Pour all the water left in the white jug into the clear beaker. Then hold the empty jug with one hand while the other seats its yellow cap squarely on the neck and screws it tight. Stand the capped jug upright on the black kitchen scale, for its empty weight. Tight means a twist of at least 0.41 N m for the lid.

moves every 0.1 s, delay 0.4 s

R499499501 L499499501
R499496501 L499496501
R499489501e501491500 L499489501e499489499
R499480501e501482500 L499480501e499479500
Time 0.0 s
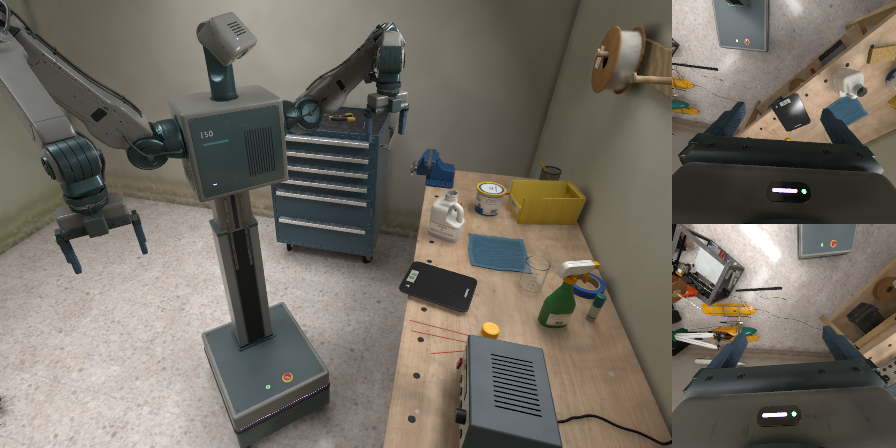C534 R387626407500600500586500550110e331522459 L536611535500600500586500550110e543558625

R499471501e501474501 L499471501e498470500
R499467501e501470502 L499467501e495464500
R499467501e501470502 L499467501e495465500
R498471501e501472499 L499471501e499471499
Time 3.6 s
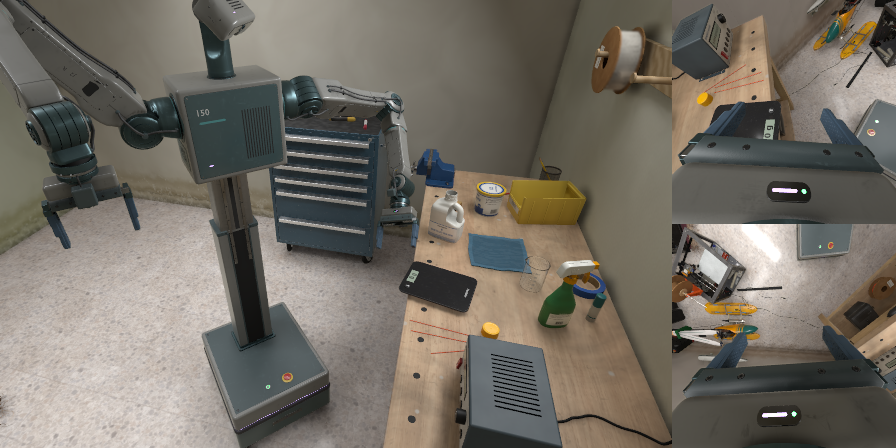C534 R387611407500600500586500550110e331507459 L549697509494554416411535528110e545621633

L522512576483456500500
L520507579483459500500
L520502581482462499500
L523497580481466498500
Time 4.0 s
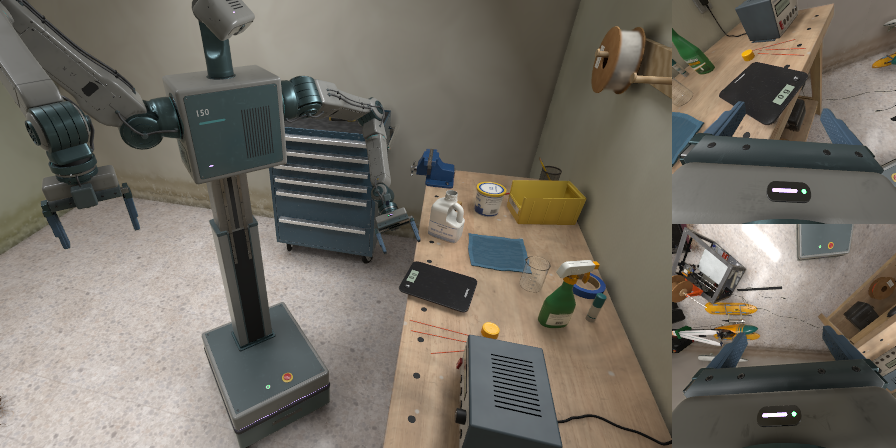C534 R387611407500600500586500550110e331507459 L558706530540538417410531470110e527628645

L528492577480471498500
L536487570480478498500
L543483560480484498500
L546480546482491498500
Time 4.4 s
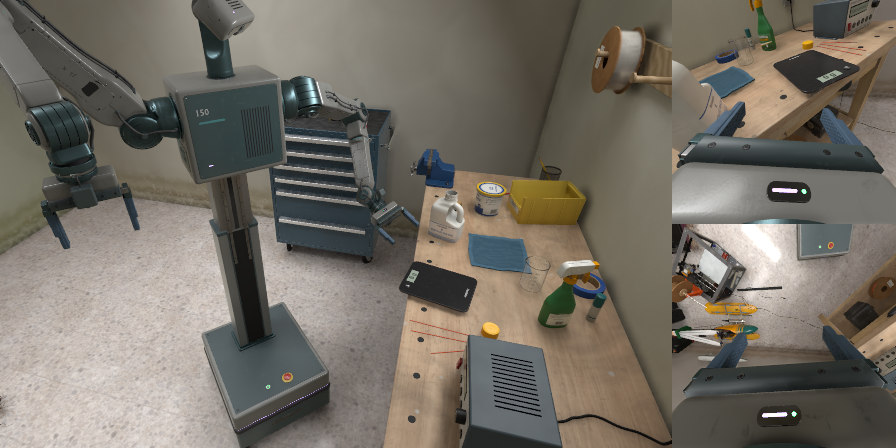C534 R387611407500600500586500550110e331507459 L565707555571523434430522432110e514630652

L544480532484495498500
L536483520488499498500
L526487511492500498500
L514491505
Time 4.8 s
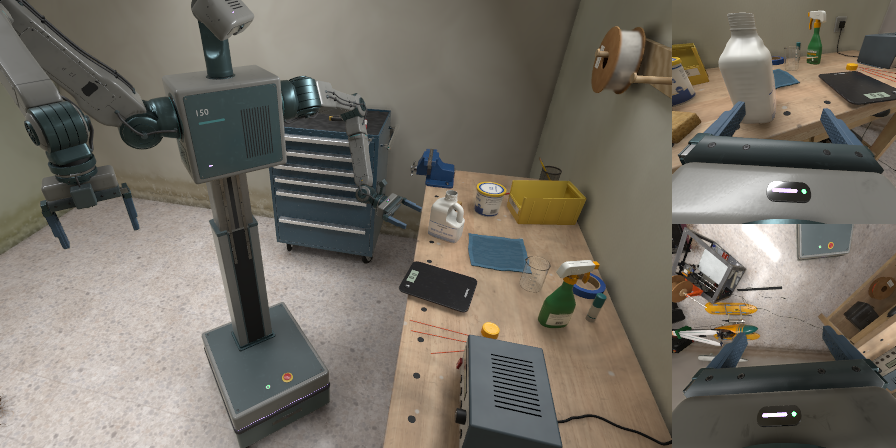C534 R387611407500600500586500550110e331507459 L576703572581511443442509419110e517623653

L506494502
hold
hold
hold
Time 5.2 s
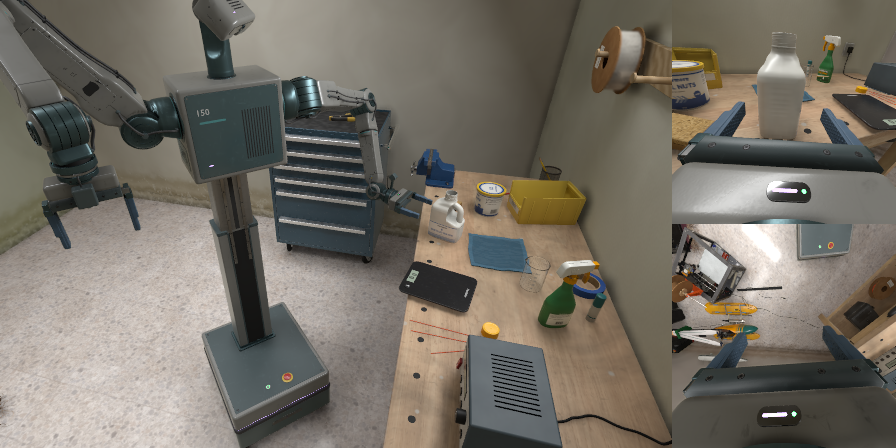C534 R387611407500600500586500550110e331507459 L586699577582504443443501418110e525619650

hold
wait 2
L499498501
L498497501
hold
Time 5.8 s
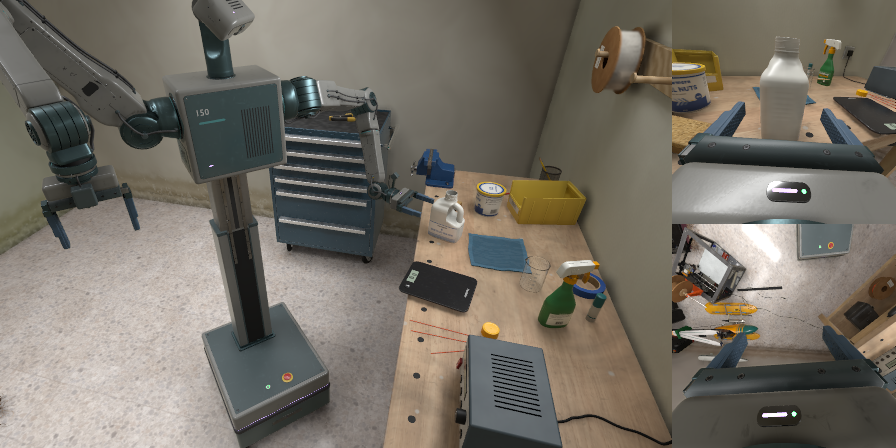C534 R387611407500600500586500550110e331507459 L587699577582503443443500418110e525619650

hold
hold
L510500495499501500500
L520501489499502500500
L528501484500503500500
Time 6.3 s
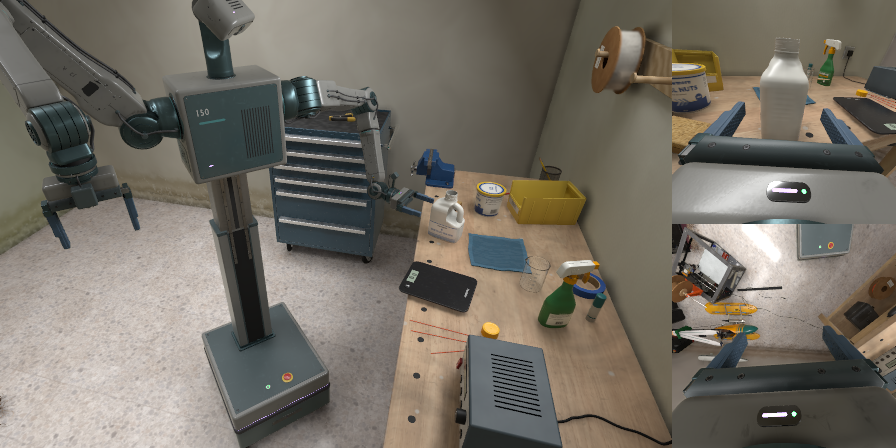C534 R387611407500600500586500550110e331507459 L587698577582503443443500418110e525618650

L529501482
L528500482
L525500482
L523499483
L521499484
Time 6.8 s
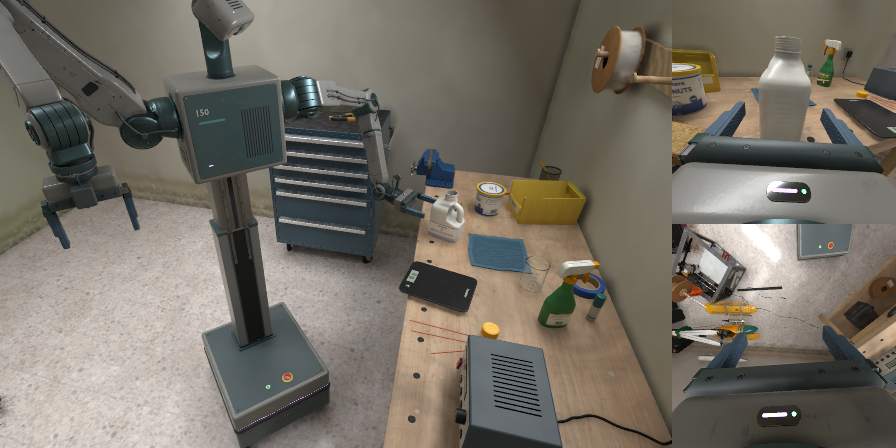C534 R387611407500600500586500550110e331507459 L592699573581503441441500419110e528620648

L518499488
L513499490
L508499494
hold
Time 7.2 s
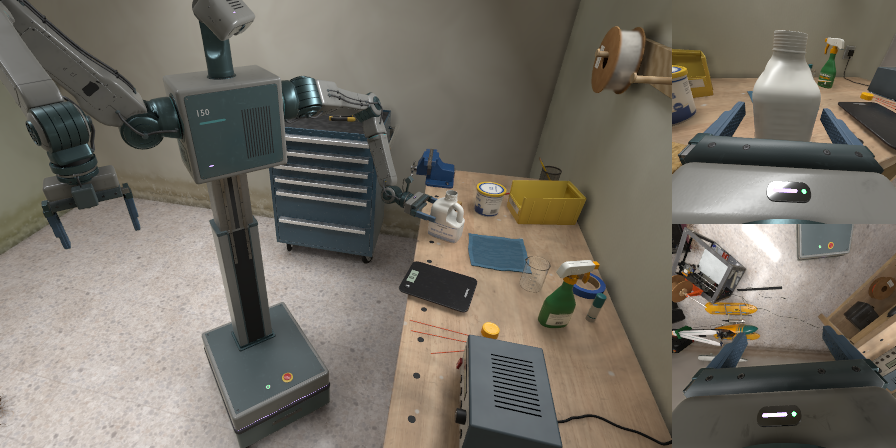C534 R387611407500600500586500550110e331507459 L601699567580503441441500420110e530624645

hold
hold
hold
L499498501500500500496
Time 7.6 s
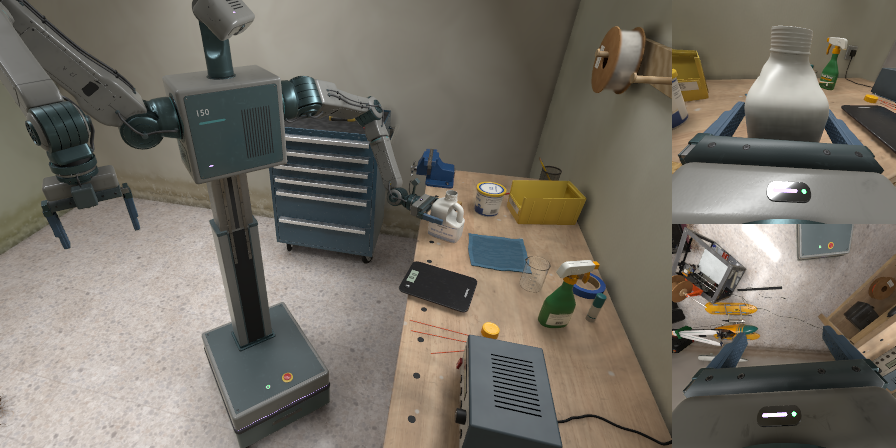C534 R387611407500600500586500550110e331507459 L605700564580503441441500420110e530626643

hold
hold
L499499500500500500496
hold
L498499500500500500496
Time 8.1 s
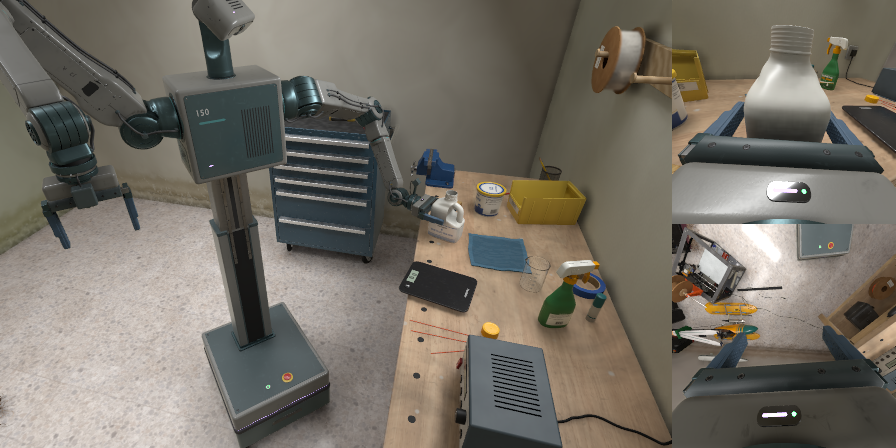C534 R387611407500600500586500550110e331507459 L605700564580504441441500420106e531626643

hold
L498498501499500500496
L499498501
L499498501500500500496
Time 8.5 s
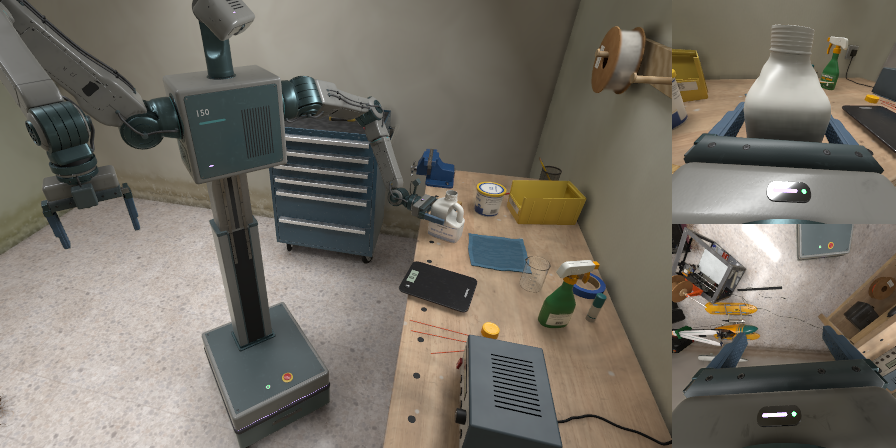C534 R387611407500600500586500550110e331507459 L605700564580504441441500420098e530626643

hold
L499499500500500500496
hold
L499499500500500499496
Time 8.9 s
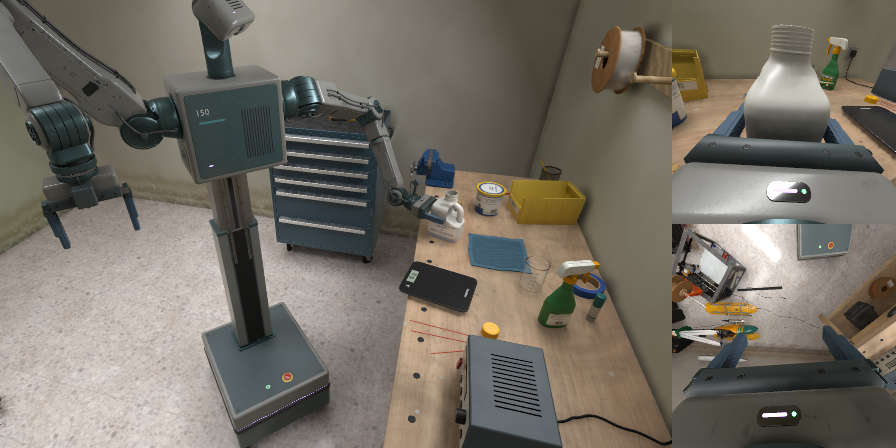C534 R387611407500600500586500550110e331507459 L605700564580503441441500420090e530626643

hold
L499498501500500500496
hold
hold
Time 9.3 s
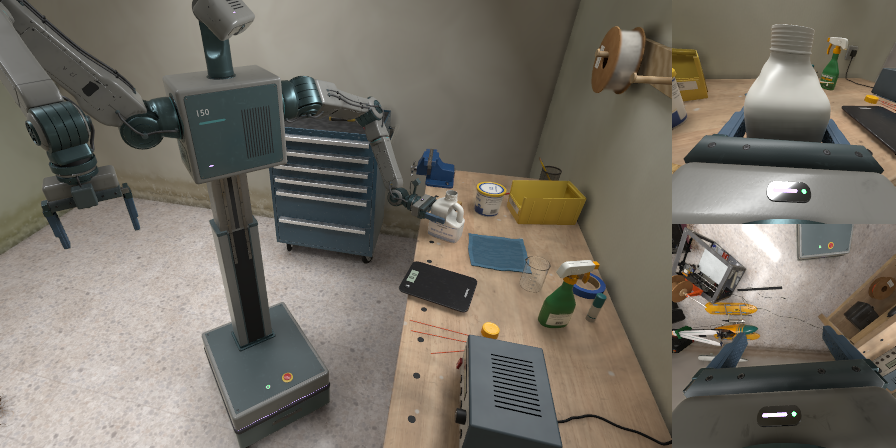C534 R387611407500600500586500550110e331507459 L605700564580504441441500420085e530626643

hold
hold
hold
L503483498500500499500
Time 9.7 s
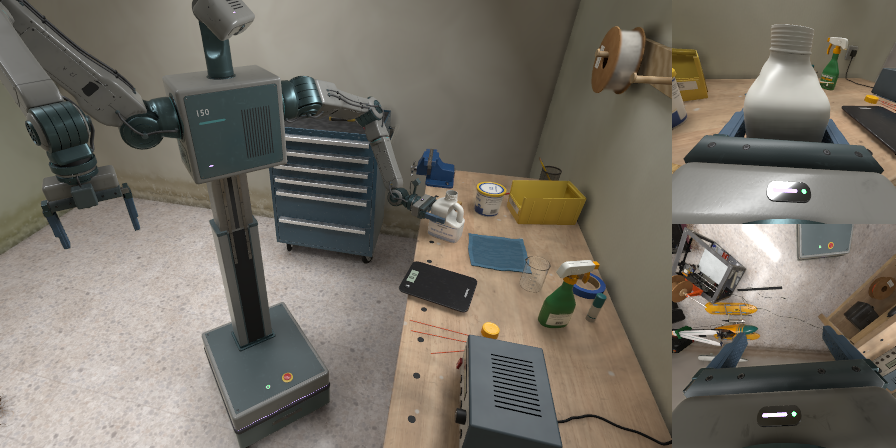C534 R387611407500600500586500550110e331507459 L605700564580504441441500420085e530626643

L509470493
L523463484503499495500
L537467474506498492500
L550475467510497487500
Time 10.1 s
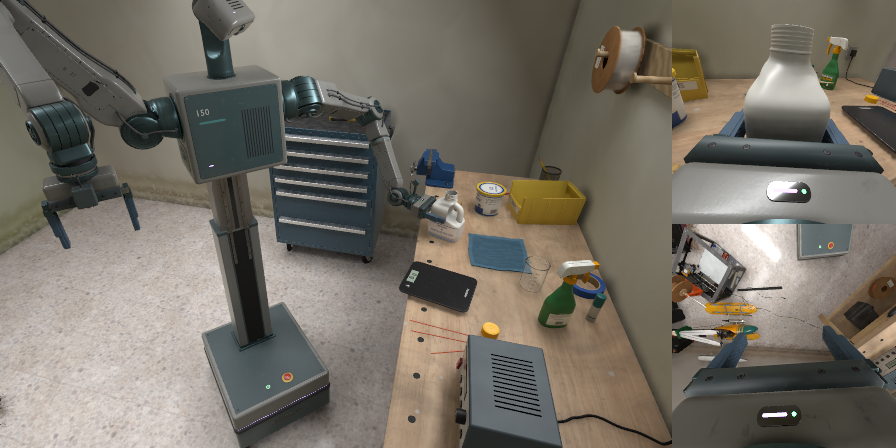C534 R387611407500600500586500550110e331507459 L606699564580504441441500419085e531625643

L558481463514496484500
L561487462517495482500
L563492461520495480500
L563495461522494478500
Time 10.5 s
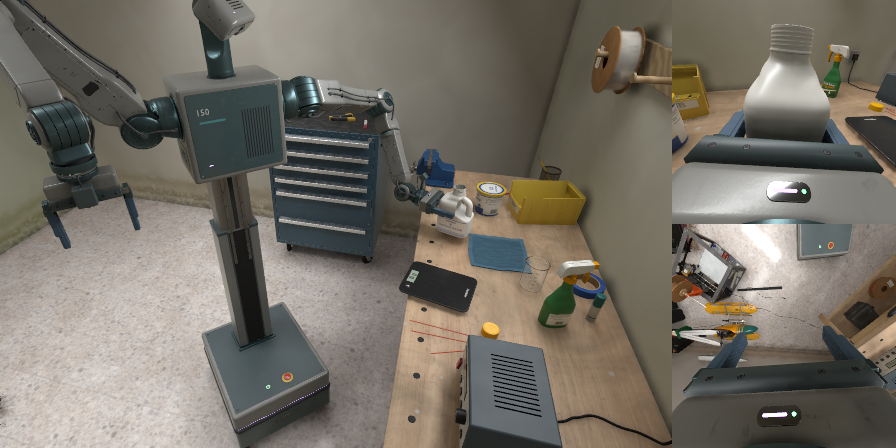C534 R387611407500600500586500550110e331507459 L615689558581501442442508419085e541618638

L564498460523492477500
L564500460523490477500
L564502459522489478500
L563502459522488481500
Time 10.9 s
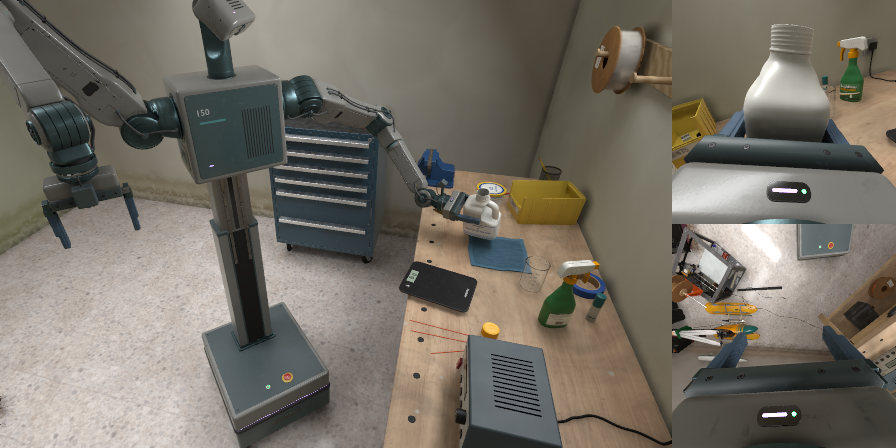C534 R387611407500600500586500550110e331507459 L635686546584494446451535420085e538638630

L560503459521487485500
L553502462519488491500
L544502466517490496500
L531501474513492499500
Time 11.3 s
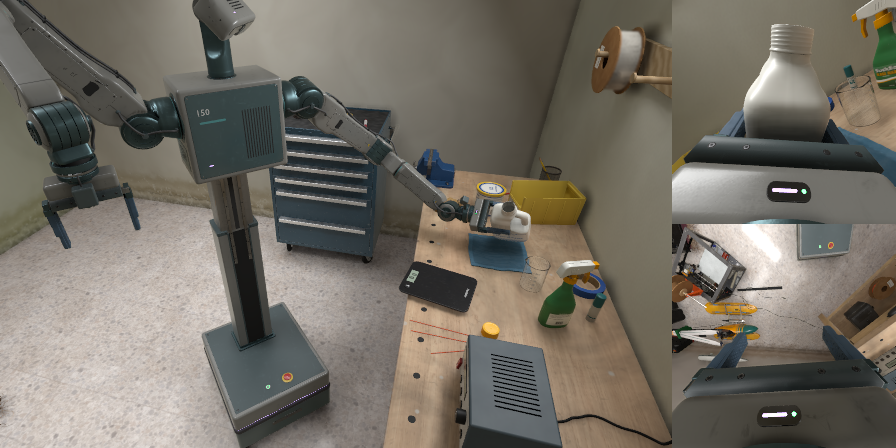C534 R387611407500600500586500550110e331507459 L656687533587485453472563428085e539658605

L521500482510494500500
L510499489
hold
L500498498
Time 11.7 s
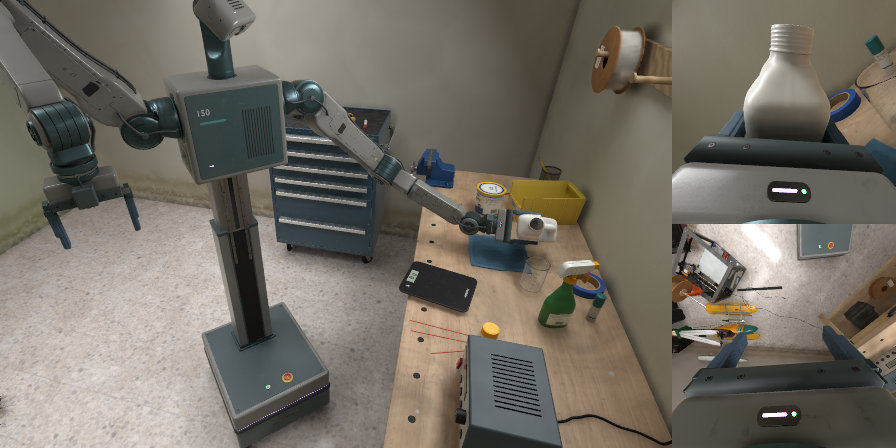C534 R388611407500600500586500550110e331507459 L671688522591485460485577438085e545661580

hold
hold
hold
hold
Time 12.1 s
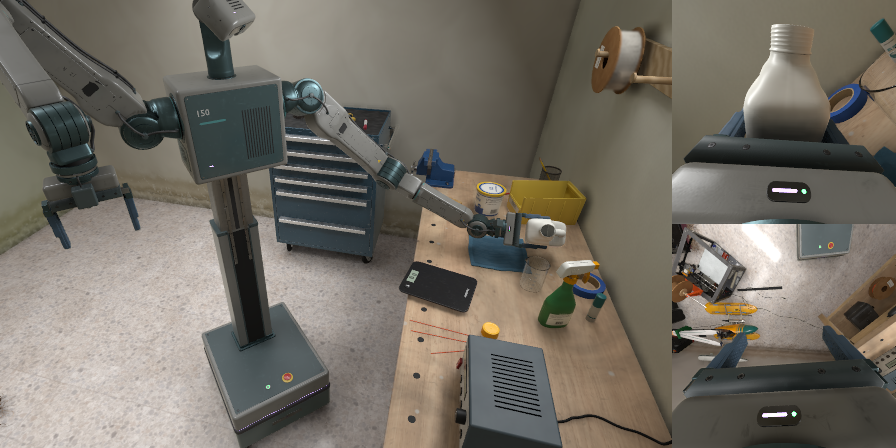C534 R387611407500600500586500550110e331507459 L674688519592488463487580442085e547660574

hold
L497496501
L497495502
L497495502501500499500
